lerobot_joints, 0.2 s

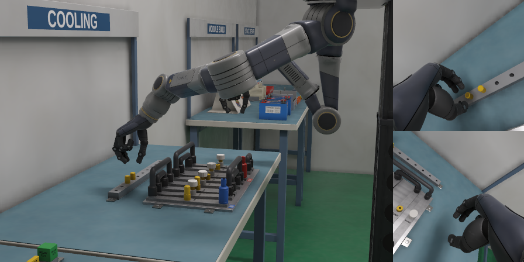R joints 0 5 -4 132 -2 -100 3, 394 -180 197, 0 0 -100, 100 0 0, 34, tips 15 23 125, 24 71 125, 6 72 125, -10 40 66, -21 39 59. L joints 40 67 -97 74 39 -52 54, 618 197 93, 0 0 -100, -100 -5 0, 24, tips 15 -27 124, 24 -66 125, 6 -67 125, -10 -40 66, -21 -39 59. Torso joints 671. Base. Camera 37 1579 440, 27 -95 -18, -96 -27 0
{"right_j1.pos": 0.1, "right_j2.pos": 5.1, "right_j3.pos": -4.5, "right_j4.pos": 131.8, "right_j5.pos": -2.4, "right_j6.pos": -99.6, "right_j7.pos": 3.2, "right_grip.pos": 35, "right_thumb_x.pos": 15.0, "right_thumb_y.pos": 22.7, "right_thumb_z.pos": 124.7, "right_index_x.pos": 23.8, "right_index_y.pos": 71.4, "right_index_z.pos": 125.3, "right_middle_x.pos": 6.4, "right_middle_y.pos": 71.5, "right_middle_z.pos": 124.9, "right_ring_x.pos": -9.8, "right_ring_y.pos": 40.4, "right_ring_z.pos": 65.9, "right_little_x.pos": -21.0, "right_little_y.pos": 38.8, "right_little_z.pos": 59.3, "left_j1.pos": 39.5, "left_j2.pos": 67.2, "left_j3.pos": -96.6, "left_j4.pos": 74.0, "left_j5.pos": 39.4, "left_j6.pos": -52.5, "left_j7.pos": 54.2, "left_grip.pos": 25, "left_thumb_x.pos": 15.1, "left_thumb_y.pos": -27.4, "left_thumb_z.pos": 124.4, "left_index_x.pos": 23.7, "left_index_y.pos": -66.0, "left_index_z.pos": 125.2, "left_middle_x.pos": 6.1, "left_middle_y.pos": -66.6, "left_middle_z.pos": 125.0, "left_ring_x.pos": -9.8, "left_ring_y.pos": -40.3, "left_ring_z.pos": 65.7, "left_little_x.pos": -21.3, "left_little_y.pos": -39.2, "left_little_z.pos": 59.2, "t1.pos": 671.3, "forward.pos": 0.0, "left.pos": 0.0, "turn_left.pos": 0.0}

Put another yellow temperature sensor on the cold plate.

{"right_j1.pos": 0.1, "right_j2.pos": 5.1, "right_j3.pos": -4.4, "right_j4.pos": 132.0, "right_j5.pos": -2.4, "right_j6.pos": -99.8, "right_j7.pos": 3.2, "right_grip.pos": 35, "right_thumb_x.pos": 15.1, "right_thumb_y.pos": 22.8, "right_thumb_z.pos": 124.8, "right_index_x.pos": 24.0, "right_index_y.pos": 71.9, "right_index_z.pos": 124.6, "right_middle_x.pos": 6.4, "right_middle_y.pos": 70.8, "right_middle_z.pos": 124.9, "right_ring_x.pos": -9.8, "right_ring_y.pos": 40.4, "right_ring_z.pos": 66.1, "right_little_x.pos": -20.7, "right_little_y.pos": 38.8, "right_little_z.pos": 59.3, "left_j1.pos": 37.6, "left_j2.pos": 65.4, "left_j3.pos": -97.0, "left_j4.pos": 67.6, "left_j5.pos": 40.7, "left_j6.pos": -46.3, "left_j7.pos": 49.0, "left_grip.pos": 25, "left_thumb_x.pos": 15.3, "left_thumb_y.pos": -27.0, "left_thumb_z.pos": 124.4, "left_index_x.pos": 23.6, "left_index_y.pos": -66.1, "left_index_z.pos": 125.2, "left_middle_x.pos": 6.0, "left_middle_y.pos": -67.1, "left_middle_z.pos": 124.9, "left_ring_x.pos": -9.8, "left_ring_y.pos": -40.4, "left_ring_z.pos": 65.2, "left_little_x.pos": -21.1, "left_little_y.pos": -39.1, "left_little_z.pos": 59.2, "t1.pos": 671.2, "forward.pos": 0.0, "left.pos": 0.0, "turn_left.pos": 0.0}
